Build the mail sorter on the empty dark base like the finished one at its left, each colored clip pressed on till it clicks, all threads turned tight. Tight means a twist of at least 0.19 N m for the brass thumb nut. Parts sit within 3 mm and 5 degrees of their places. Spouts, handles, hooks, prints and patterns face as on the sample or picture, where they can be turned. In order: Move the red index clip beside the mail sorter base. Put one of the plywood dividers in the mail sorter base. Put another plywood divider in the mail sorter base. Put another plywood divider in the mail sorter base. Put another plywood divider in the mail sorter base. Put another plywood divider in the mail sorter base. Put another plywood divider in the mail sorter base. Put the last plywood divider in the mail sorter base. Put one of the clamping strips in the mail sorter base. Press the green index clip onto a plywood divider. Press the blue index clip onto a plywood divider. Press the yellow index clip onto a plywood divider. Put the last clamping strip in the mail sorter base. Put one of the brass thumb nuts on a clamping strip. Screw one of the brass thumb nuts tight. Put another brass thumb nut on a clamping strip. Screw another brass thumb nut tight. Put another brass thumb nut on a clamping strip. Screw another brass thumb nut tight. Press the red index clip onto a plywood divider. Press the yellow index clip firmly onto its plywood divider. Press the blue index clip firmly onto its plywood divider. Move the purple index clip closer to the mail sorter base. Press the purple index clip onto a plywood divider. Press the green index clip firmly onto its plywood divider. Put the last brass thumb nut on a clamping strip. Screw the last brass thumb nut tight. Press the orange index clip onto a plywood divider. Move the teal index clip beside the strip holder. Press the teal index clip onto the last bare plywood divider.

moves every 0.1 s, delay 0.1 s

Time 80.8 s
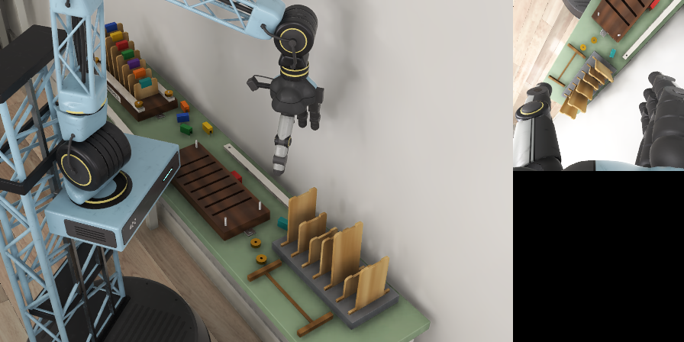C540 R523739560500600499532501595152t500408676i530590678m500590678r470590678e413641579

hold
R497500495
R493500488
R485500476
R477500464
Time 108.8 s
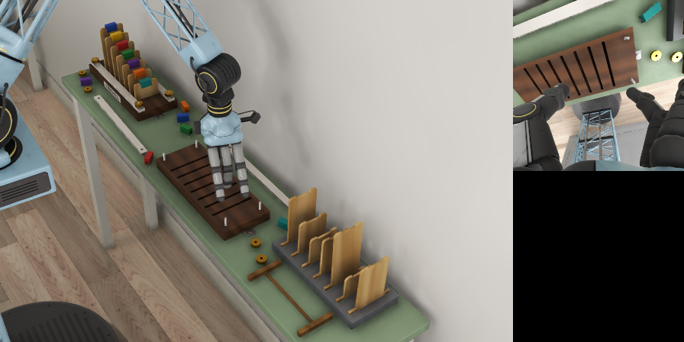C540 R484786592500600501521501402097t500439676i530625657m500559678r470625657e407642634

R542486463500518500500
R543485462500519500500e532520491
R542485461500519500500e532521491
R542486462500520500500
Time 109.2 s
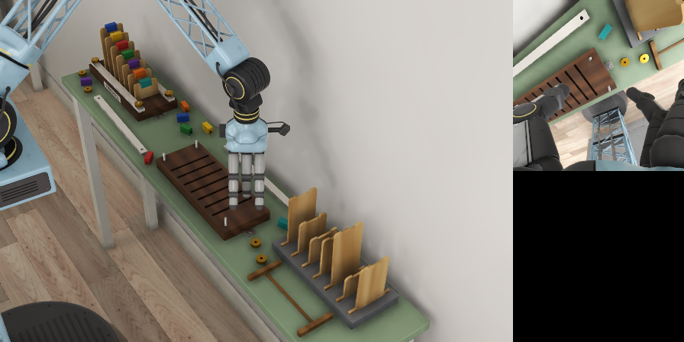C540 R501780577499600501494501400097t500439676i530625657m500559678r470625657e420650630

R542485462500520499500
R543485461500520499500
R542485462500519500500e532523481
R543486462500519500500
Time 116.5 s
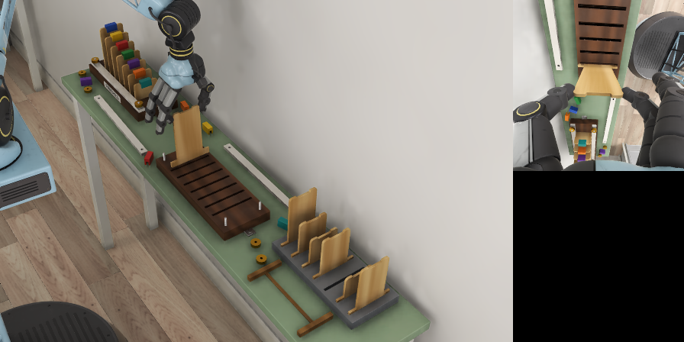C540 R455771635498600503418500443076t500449676i530595676m500548678r470595676e356651663

R500500500
R499503500
R499506500499500501500
R499510499
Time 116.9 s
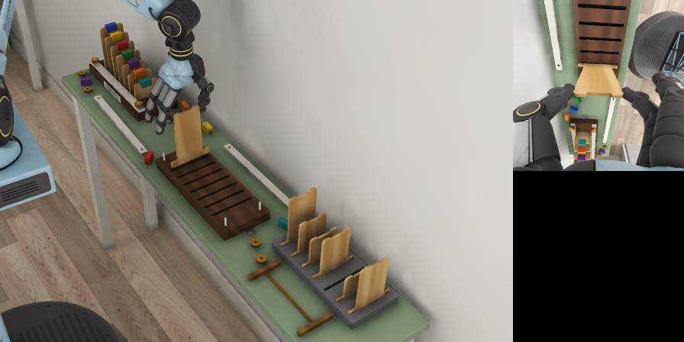C540 R455771635498600503418500442076t500449676i530595676m500548678r470595676e357650663

R500512499
R500514499
R500513500
R500508500
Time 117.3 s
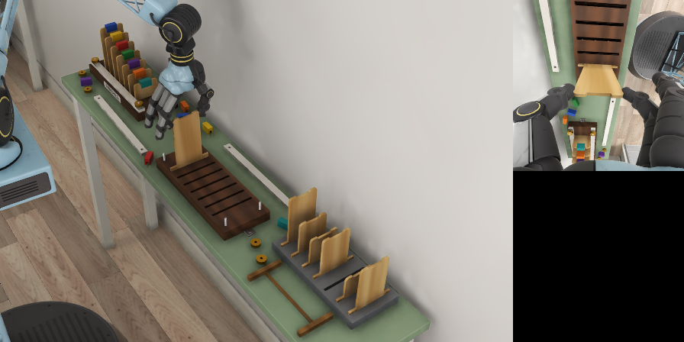C540 R454777635497600503418499443076t500449676i530595676m500548678r470595676e359653665

hold
hold
hold
hold
Re504489492
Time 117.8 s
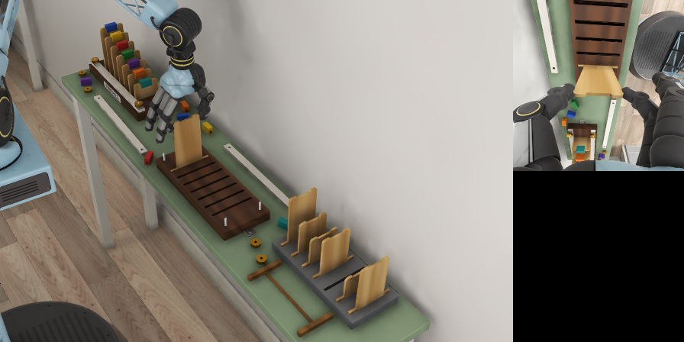C540 R454778635497600502418499443076t500449676i530595676m500548678r470595676e359653665

Re509478482
R500501499e512472475
Re512474475
R499501500e512475474
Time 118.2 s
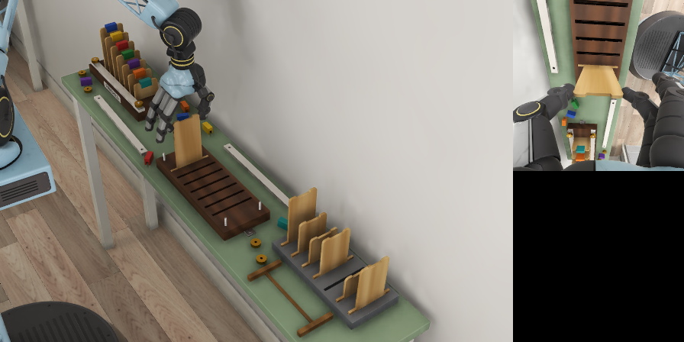C540 R454778635497600503418499442076t500449676i530595676m500548678r470595676e363644657

Re512477475
Re512479475
Re513481476
Re513482476
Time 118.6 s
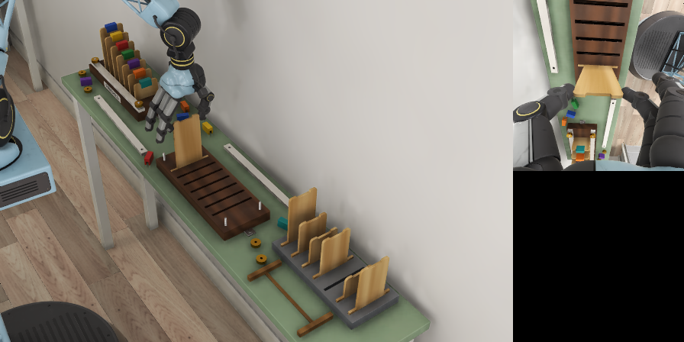C540 R454778635497600503418499442076t500449676i530595676m500548678r470595676e367637649

Re513484476
Re513485477
R499502500500500501500e513486477
Re513488478
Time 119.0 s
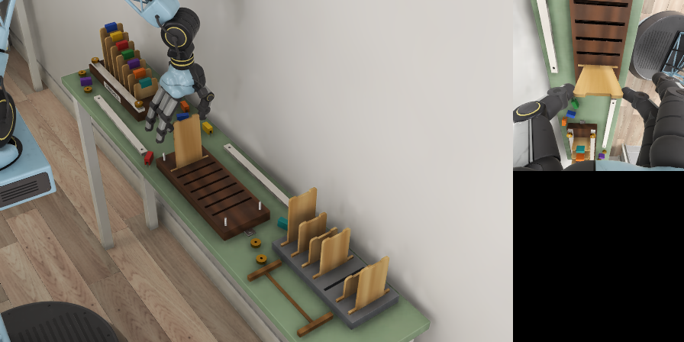C540 R454778635498600503418500442076t500449676i530595676m500548678r470595676e372630640

Re512489479
Re512489480
Re512490480
Re512491480
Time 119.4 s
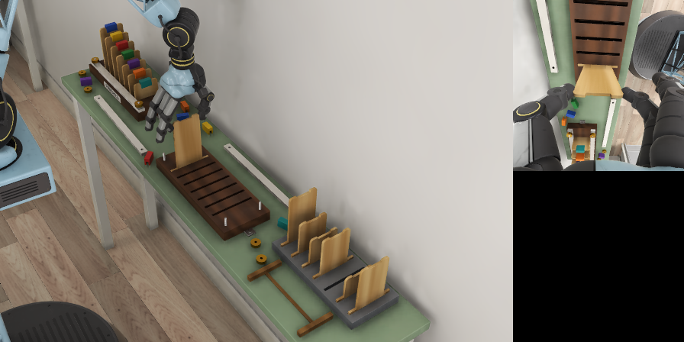C540 R455778636497600503418499442076t500449676i530595676m500548678r470595676e377625631

Re511492481
R498502499e511493482
Re511494483
Re511494483
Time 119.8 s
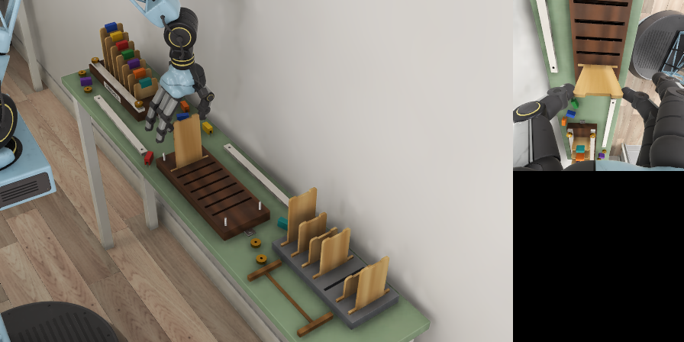C540 R455778636497600503418499442076t500449676i530595676m500548678r470595676e381622623

Re511495483
Re511496484
Re511497485
Re511497485
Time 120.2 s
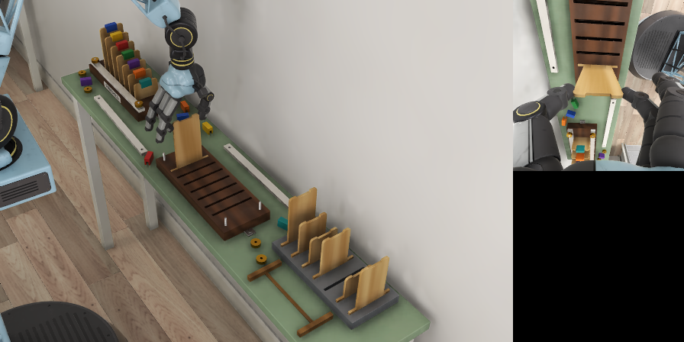C540 R455778636497600503418500442076t500449676i530595676m500548678r470595676e385619616

Re511498485
Re511498486
Re511498486
Re511499486
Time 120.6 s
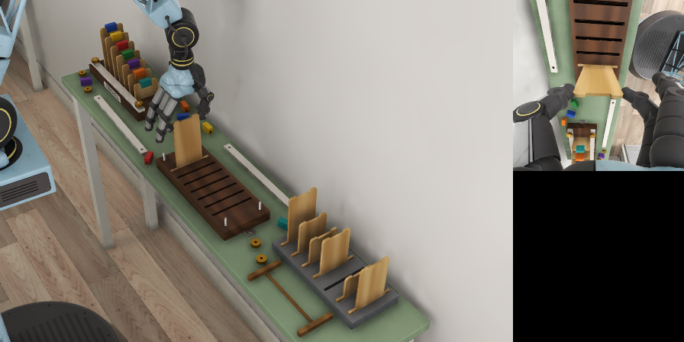C540 R455778636498600503418500442076t500449676i530595676m500548678r470595676e388618610

Re510499486
hold
Re506500494
hold
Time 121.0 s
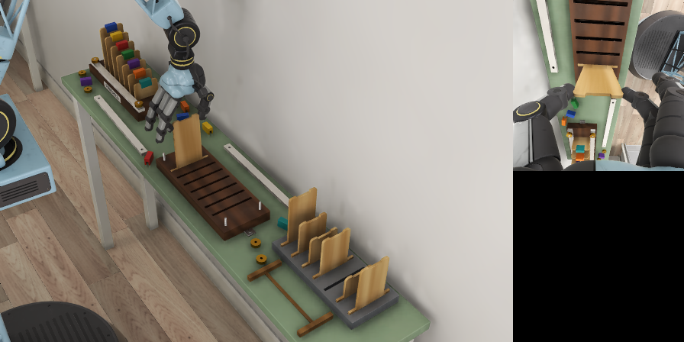C540 R455777635498600503418500442076t500449676i530595676m500548678r470595676e392617605

hold
hold
hold
Rt500511499m500483499
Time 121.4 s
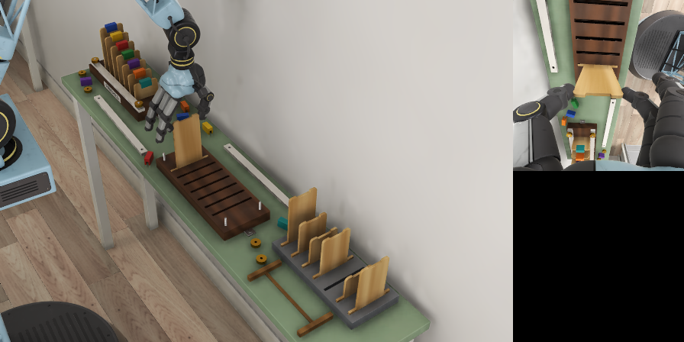C540 R455777636498600503418500442076t500448676i530595676m500548678r470595676e392617604

Rt500499500m500499500
Rm500501500
R499503499
R499502499t500501500m500501500
Rt500500501m500501500
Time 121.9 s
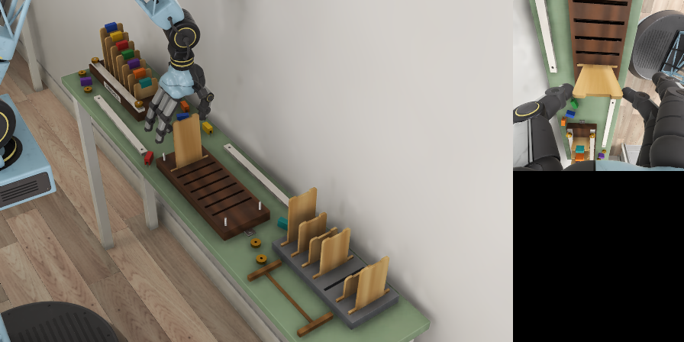C540 R454778635497600503418499442080t500446676i530595676m500550678r470595676e392617604

Rt500496501m500504500
Rm500504500
Rm500503500
Rt500498500
R500496500t500491500i500512494m500506500r500512494
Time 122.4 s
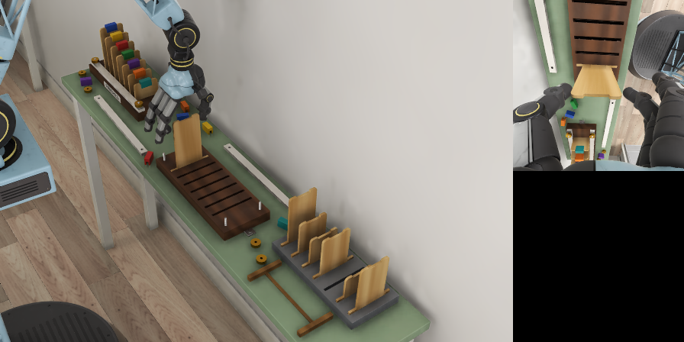C540 R454778635497600503418499442087t500443677i530595676m500553678r470595676e392617604

R500490500t500487499i500520489m500510500r500520489e490497502
R505486496t500486499i500520488m500511500r500520488e489496501
R511488490i500516489r500516489e496498498
R522493480i500511491r500511491
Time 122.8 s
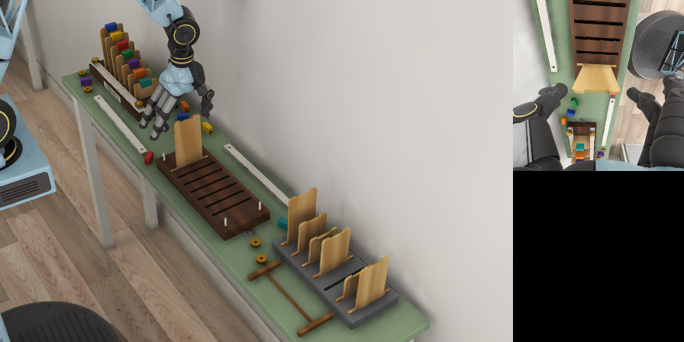C540 R455775635497600503418499442105t500433677i530612667m500562678r470612667e390616605

R532497469i500508493r500508493
R538499464t500501499i500505495m500495500r500505495
R540500462499500499500t500505499
R541500461t500508500i500502499m500495500r500502499
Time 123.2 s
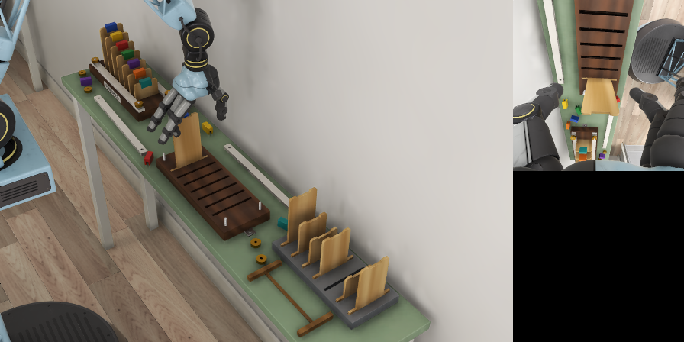C540 R468773622497600503418499442111t500428676i530623658m500563678r470623658e397618601

R541499461
R541499461
R541500461
R541500462499501499500t500502500e525511487
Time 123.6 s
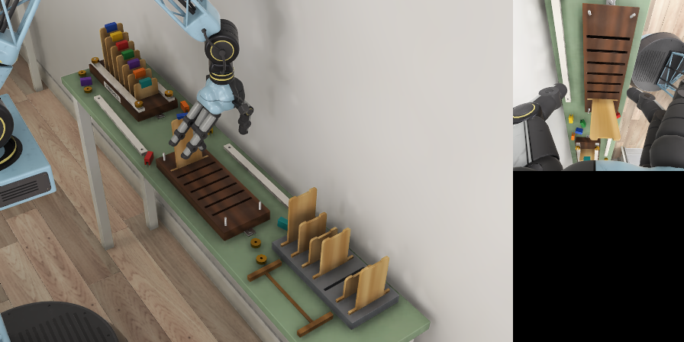C540 R485773606497600502418499442102t500435676i530625657m500560678r470625657e407622597

R540499462
R541499461t500502500
R541499461500500498500t500500499m500498500
R541500462t500505500i500499501m500490500r500499501
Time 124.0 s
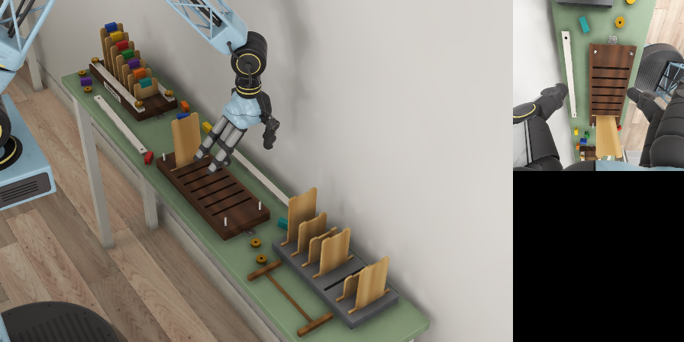C540 R502772590498600501418499443100t500436676i530624657m500560678r470624657e418628591

R540499462499500499500t500501500i500500499m500499500r500500499
R540499462499500499500t500502500m500502500
R541500462t500501500
R537500463i500505496r500505496
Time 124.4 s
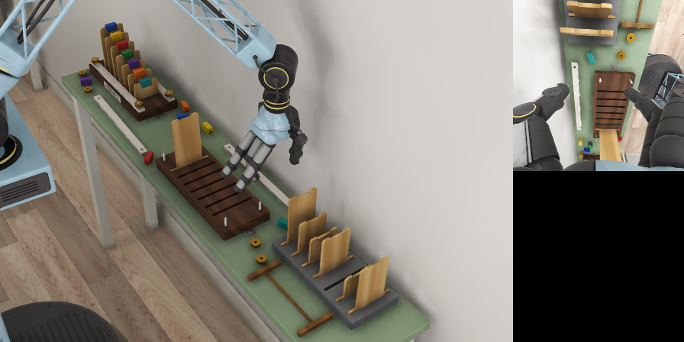C540 R518772574499600500418499443096t500438676i530621660m500557678r470621660e429635586

R532500468i500505496r500505496
R523501478499500499500
R513505489e509507492
R505506496e504503495
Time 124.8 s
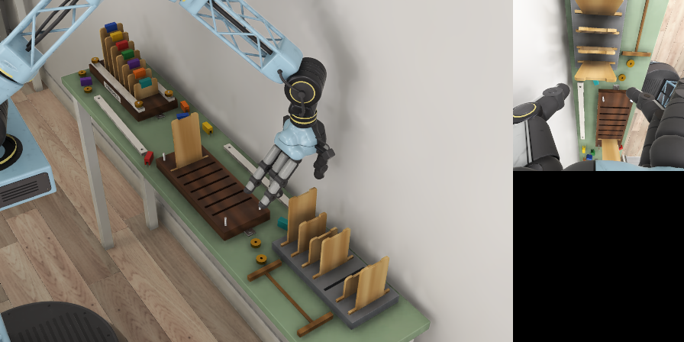C540 R530772563499600500418499443097t500438676i530624658m500559678r470624658e435640582

R501504499500500499500
hold
hold
hold
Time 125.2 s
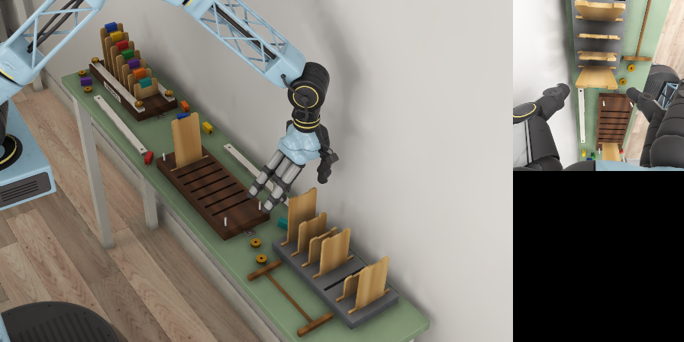C540 R531774562500600500418500443097t500438676i530625657m500559678r470625657e436641581

R500507500
R500515501t500502500m500498500
R501520501500500499500t500505500m500494500
R501518501t500509500m500491500
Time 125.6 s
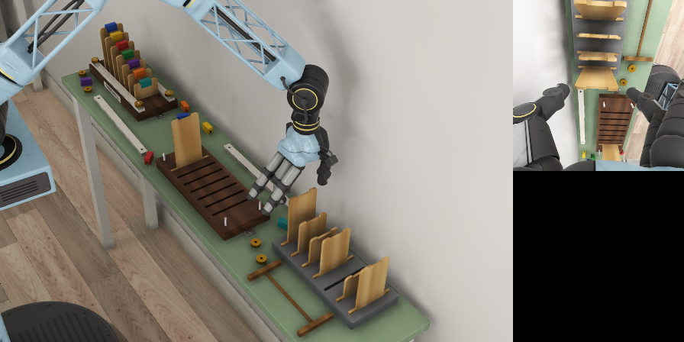C540 R531777562500600500418500443097t500439676i530625657m500559678r470625657e437642581

R500510500t500511500m500489500
Rm500489494
Rt500507498m500490491
Rt500503500i500499501m500494501r500499501
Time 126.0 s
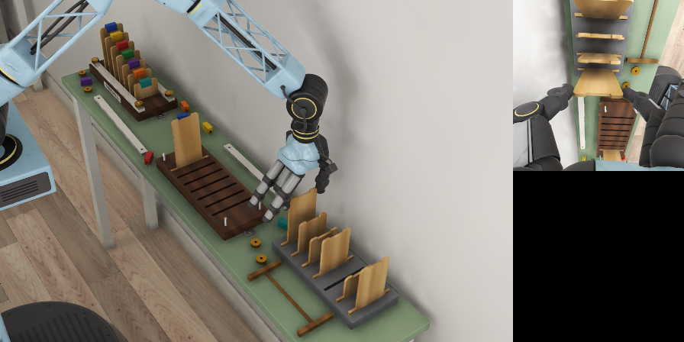C540 R531781563501600500418501443078t500447676i530625657m500549675r470625657e439644581

Rt500511499i500496503m500485502r500496503
Rt500519499i500492506m500474501r500492506
R500499500t500520498i500493506m500470496r500493506
R500493501t500523497i500492506m500467494r500492506
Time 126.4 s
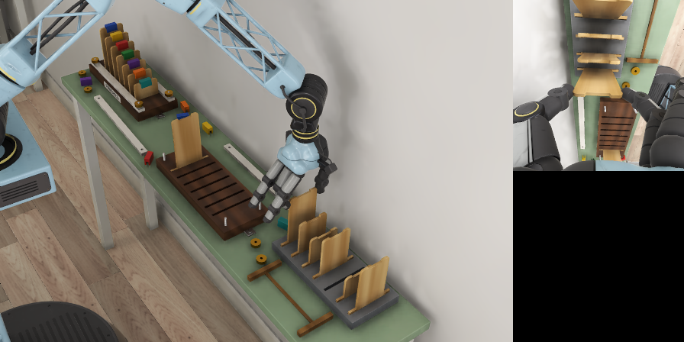C540 R531781563501600500418500443076t500448676i530619661m500548677r470619661e439644581

R499485501i500492506r500492506
R493479507i500492506r500492506
R486478514i500492505r500492505
R475481526i500492505r500492505
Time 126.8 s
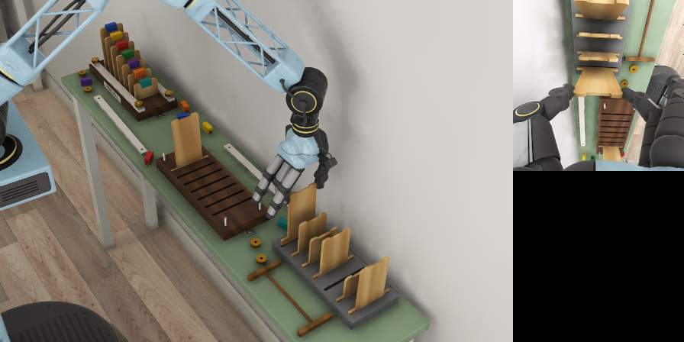C540 R529775564501600500418500443076t500448676i530611668m500548677r470611668e434639583

R467483534i500492505r500492505
R461484539i500492504r500492504
R460484539
R460487539
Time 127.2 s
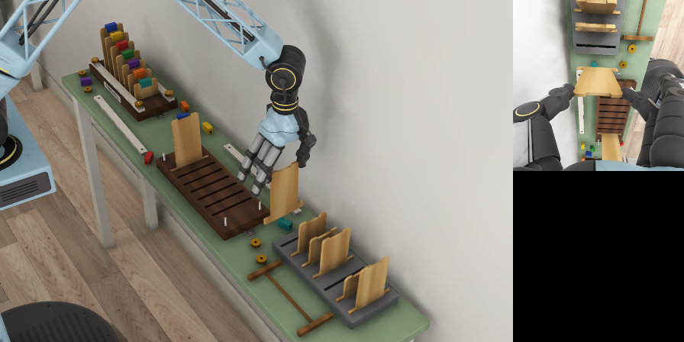C540 R516768578501600500418501443076t500448676i530601674m500548677r470601674e421629589

R459491539i500495502r500495502e468480510
R457498539
R457503538
R456506539
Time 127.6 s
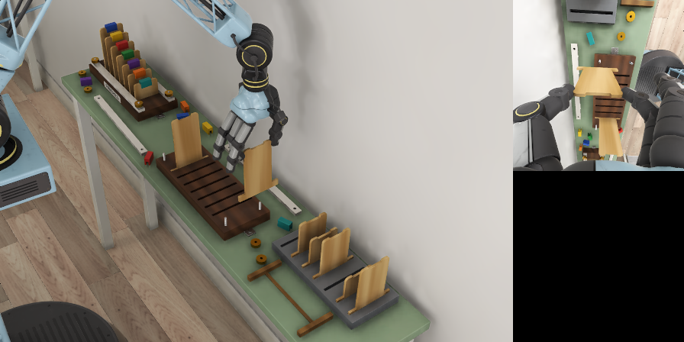C540 R501766592502600500418501443076t500448676i530596675m500548677r470596675e411623592

R456507539
R456507538
R456507537
R456507538
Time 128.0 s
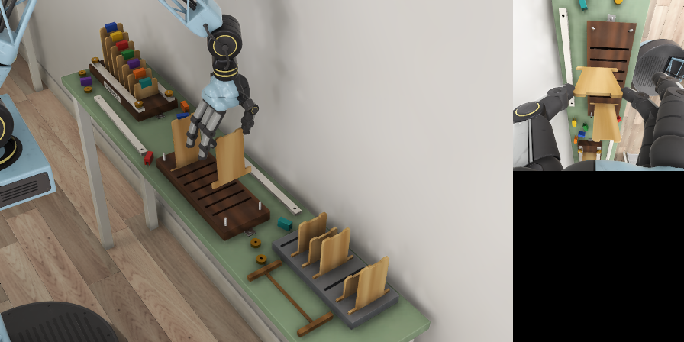C540 R481769610502600500418501443076t500449676i530595676m500548677r470595676e398618599

R457507537
R461506533e483495505
R468506528e487496504
R480506517501500501500e494499504
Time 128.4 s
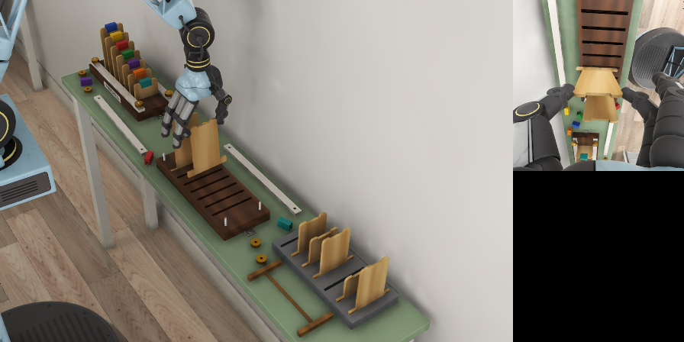C540 R466772623502600499418501443076t500448676i530595676m500548677r470595676e391616602

R490508509
R497506502
hold
hold
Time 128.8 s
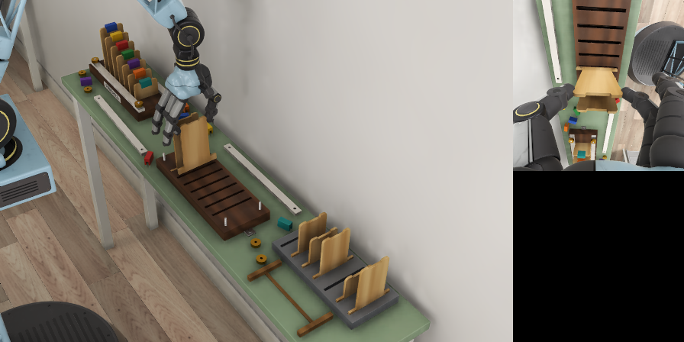C540 R460774628501600500418501443076t500448676i530595676m500548677r470595676e390616604

R500503500499499501500
R501507499498499502500e504506512
R501511499e504507515
R500513500
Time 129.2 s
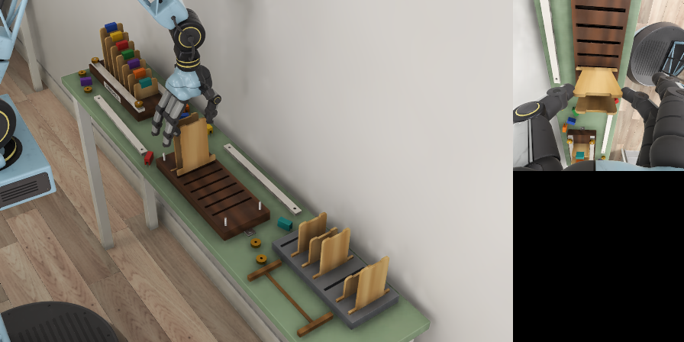C540 R460776627499600499419499442076t500448676i530595676m500548677r470595676e391617606

R500513500
R500512500
R500508500
hold
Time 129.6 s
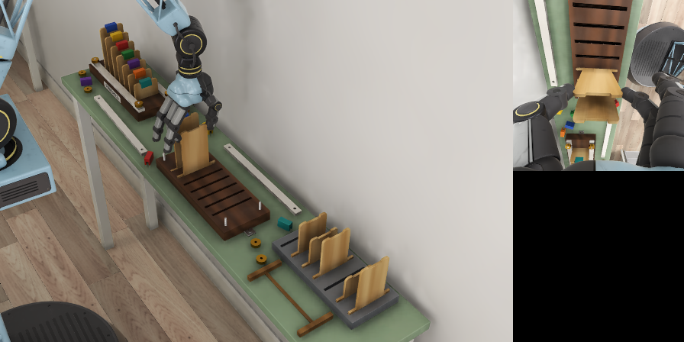C540 R460781628499600498419498442076t500448676i530595676m500548677r470595676e394620610

hold
R500501500t500517498m500475496
Rt500506500m500491500
Rt500499500m500500501
Rm500501501
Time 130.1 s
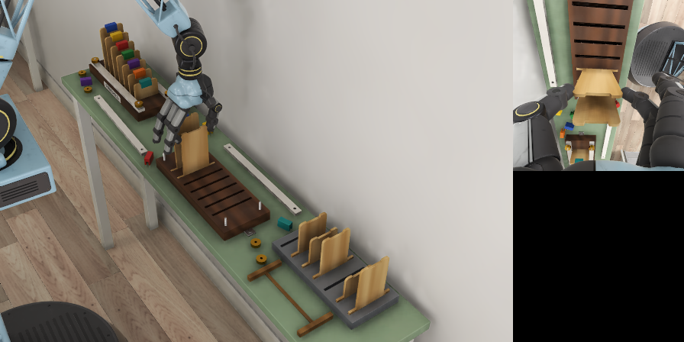C540 R460782628499600498419498442077t500447676i530595676m500548678r470595676e394620610

hold
Rt500499500m500501500
Rt500497501m500502500
Rt500490501i500510495m500507499r500510495
Rt500483500i500519489m500510499r500519489
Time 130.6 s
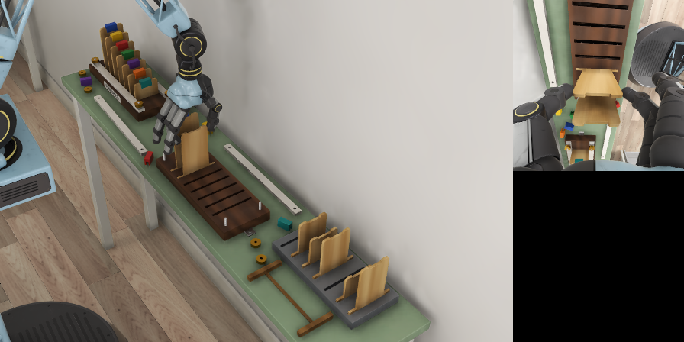C540 R460782628499600499419498442082t500445676i530595676m500550678r470595676e394620610

Rt500486500i500520488m500511500r500520488
R500498500t500489499i500519487m500509500r500519487
R500493500t500493499m500506500
R501487498i500509493r500509493
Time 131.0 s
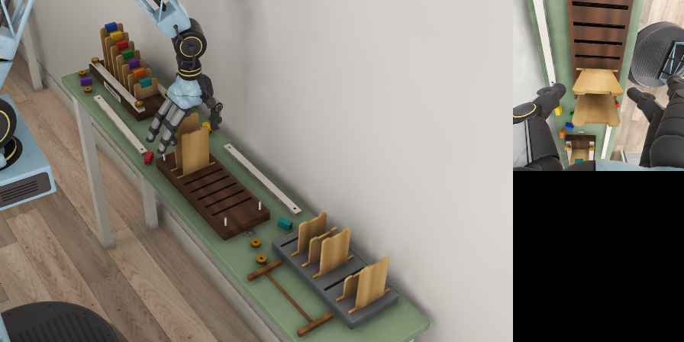C540 R460782628499600499419498442108t500430677i530615664m500562678r470615664e394620610

R507487492t500499500m500502500
R514491485t500501500
R525496474t500502500
R532498465t500506500m500498500r500501499
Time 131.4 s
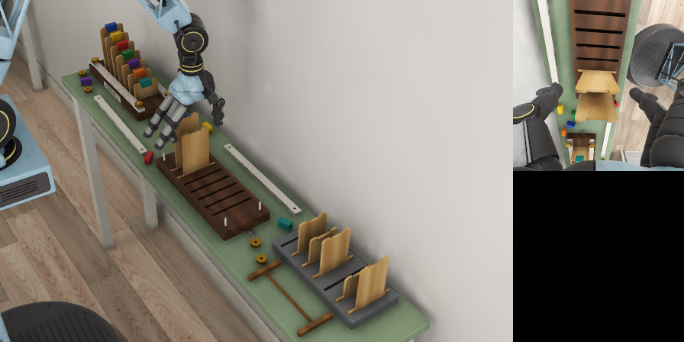C540 R464777624499600499419498442114t500427676i530624658m500565678r470624658e394619606

R536499460t500507500m500495500
R537500459
R538500459500500499500t500504500m500496500
R538499459t500503500
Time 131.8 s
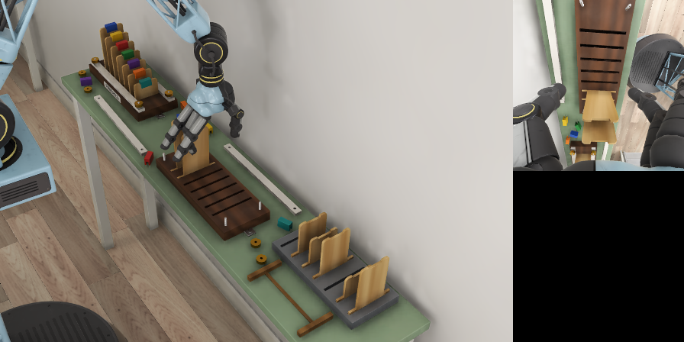C540 R477776610499600499419498442105t500433676i530624657m500561678r470625657e401621603

R537499459
R537499459t500504500
R537500459t500499500m500498500e526511482
R537500459t500505500i500498501m500490500r500498502
